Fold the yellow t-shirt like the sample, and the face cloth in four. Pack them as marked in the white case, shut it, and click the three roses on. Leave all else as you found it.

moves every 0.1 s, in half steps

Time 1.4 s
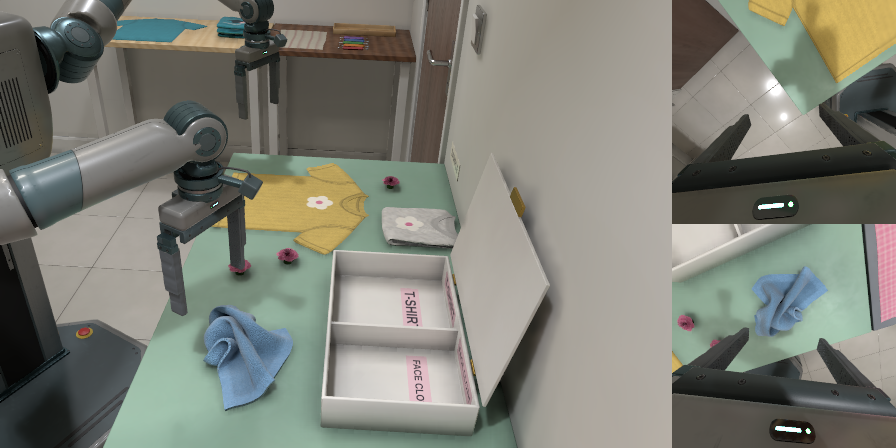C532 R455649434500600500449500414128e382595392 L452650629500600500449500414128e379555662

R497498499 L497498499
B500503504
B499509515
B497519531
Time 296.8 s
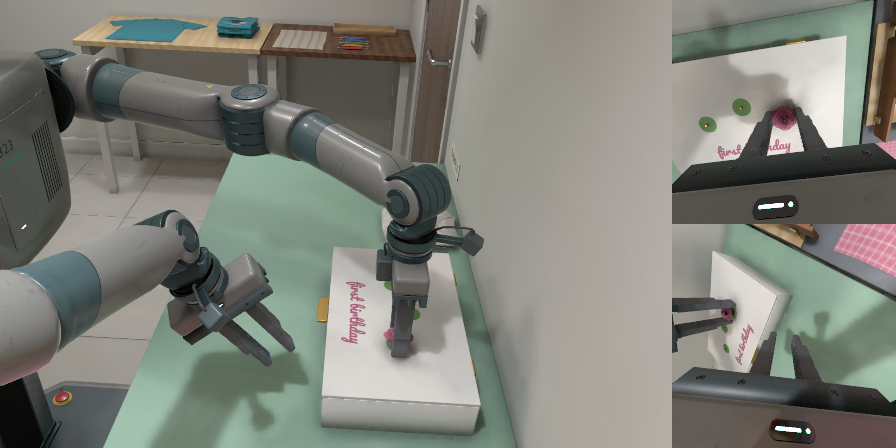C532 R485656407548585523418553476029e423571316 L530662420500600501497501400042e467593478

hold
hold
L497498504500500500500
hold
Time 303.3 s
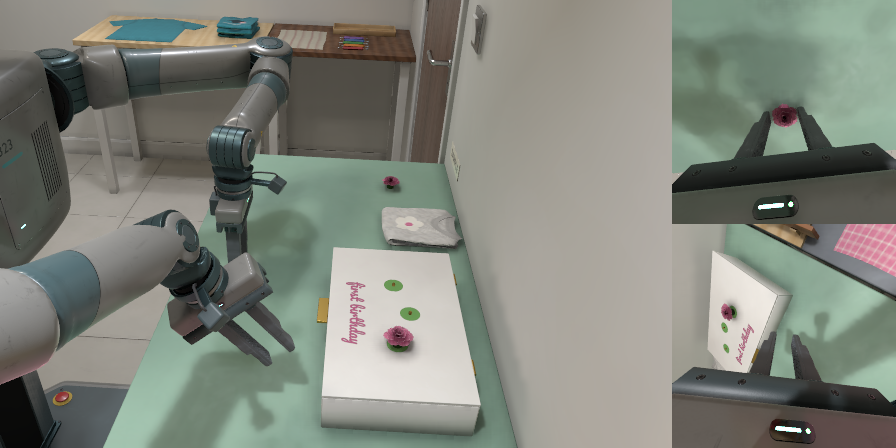C532 R485656407548585523418553476029e423572316 L457678487500600501497501400048e465599570

hold
L498500501500500500497
hold
L498498501500500500497
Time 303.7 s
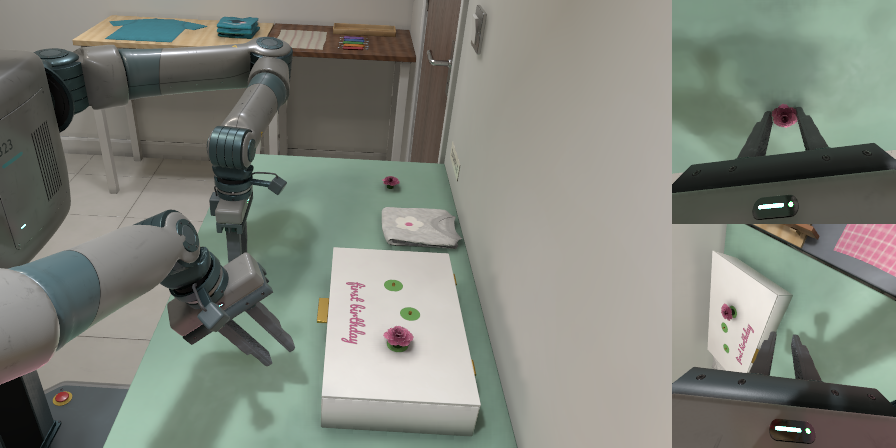C532 R485656407548585523418553476029e423572316 L457679487500600501497501400042e465599570

hold
L498498501500500500497
hold
hold
L498498501500500500497
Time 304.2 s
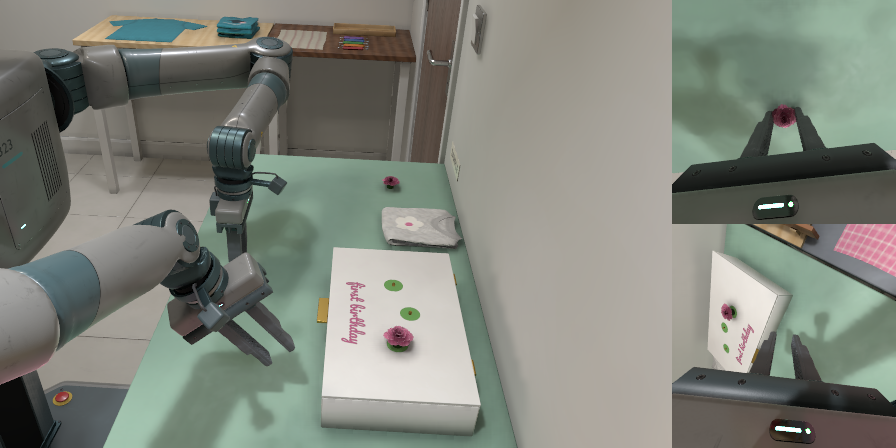C532 R485656407548585523418553476029e423572316 L457679487500600501497501400039e465599570

hold
L498498501500500500490
hold
L498498501500500500504
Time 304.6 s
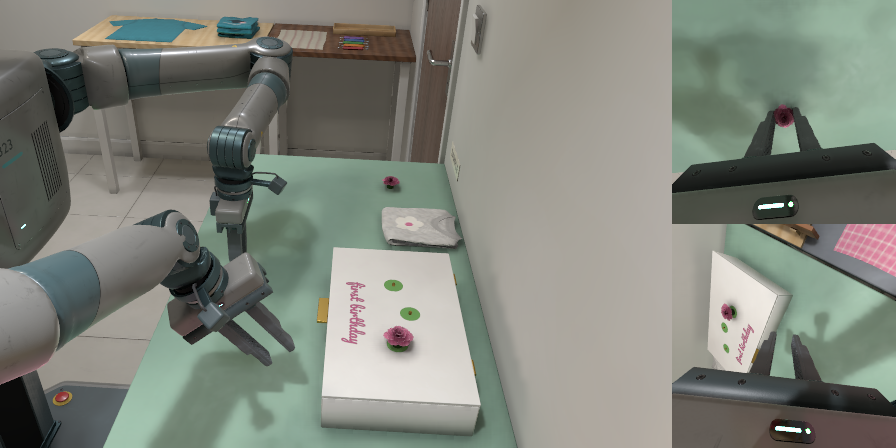C532 R485656407548585523418553476029e423572316 L457678487500600501497501400032e465599570

hold
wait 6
L498498501500500500497
L498498501500500500496
L498498501500500500508
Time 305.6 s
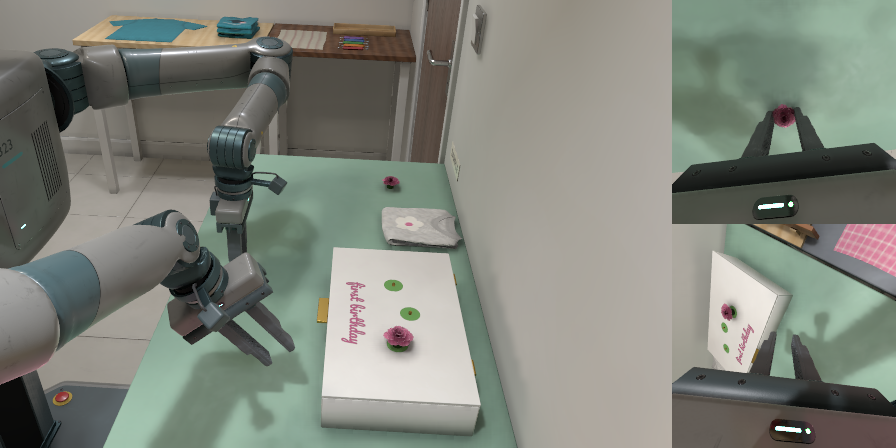C532 R485656407548585523418553476029e423572316 L457678487499600501497501400037e465599570

L498500501500500500508
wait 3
L498498501500500500508
hold
hold
L500484500499500498508
L502468499
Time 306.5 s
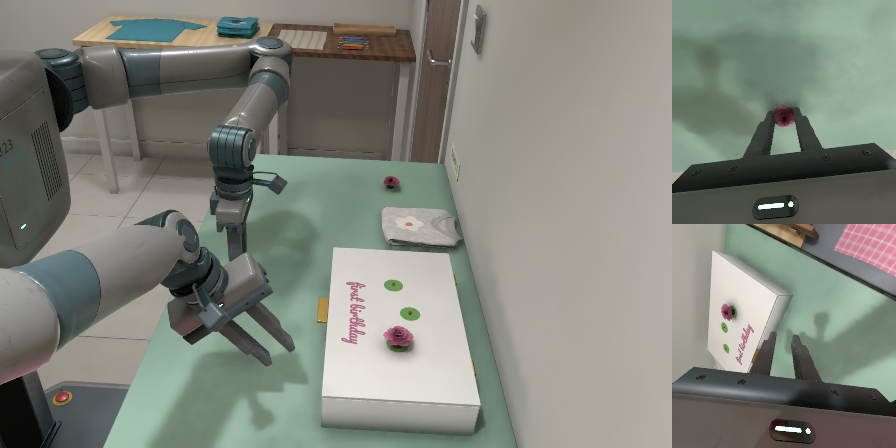C532 R485656407548585523418553476029e423572316 L457678487500600501497501400035e465598569

L505444497
L513430494497502499508
L528422484
L547422473
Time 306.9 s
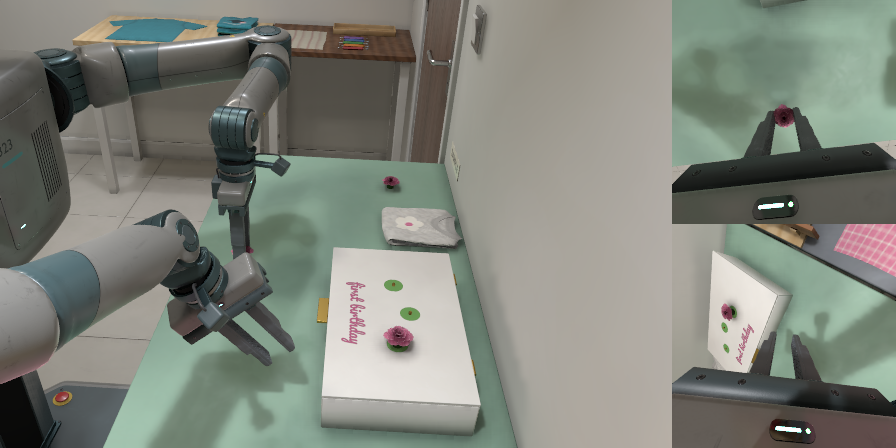C532 R485656407548585523418553476029e423572316 L460667485500600500496500400034e465593570

L564430463
L576438455500500500508
L581448451
L586454448
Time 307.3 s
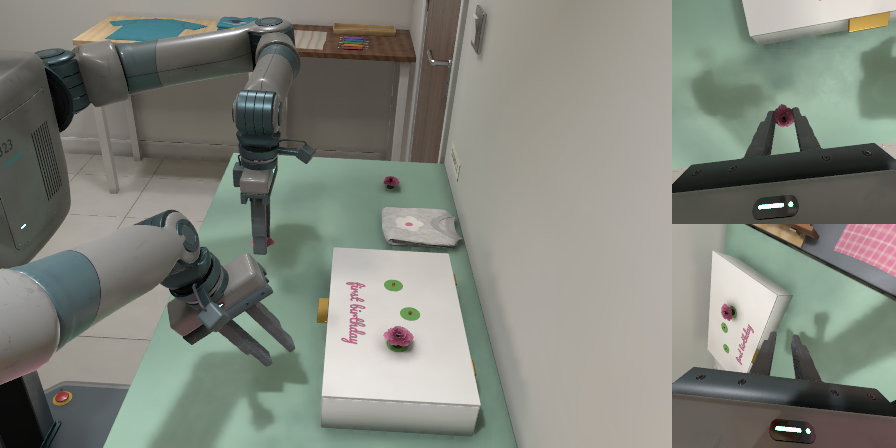C532 R485656407548585523418553476029e423572316 L472658478499600500496500400033e467587564

L588464447e522476439
L590470446e522484439
L592480447e522490434
L592488447
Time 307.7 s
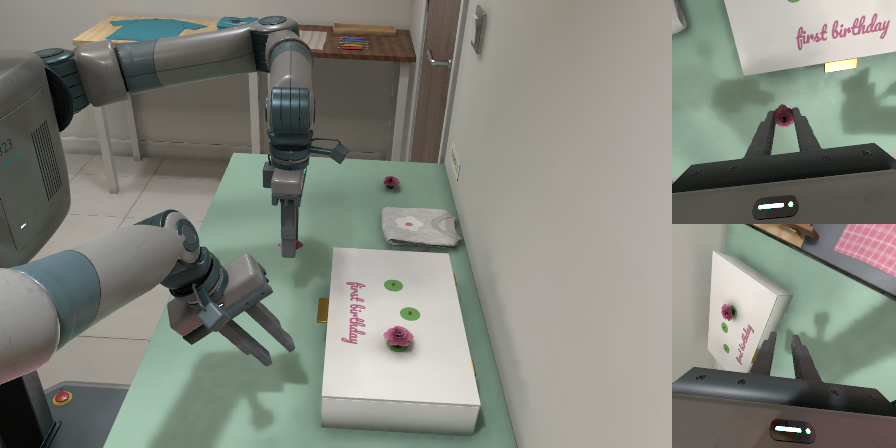C532 R485656407548585523418553476029e423571316 L486654469499600500496500400032e470584554

L593494445
L593498445
L593498445
L594498446
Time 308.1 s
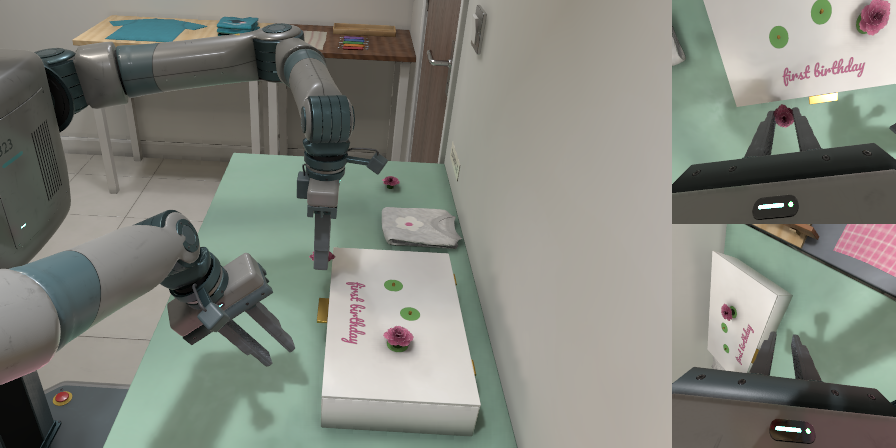C532 R485656407548585523418553476029e423571316 L501653460499600500496500400032e473584543

L594498446
L594500446
L594500446e510506400
L593500445
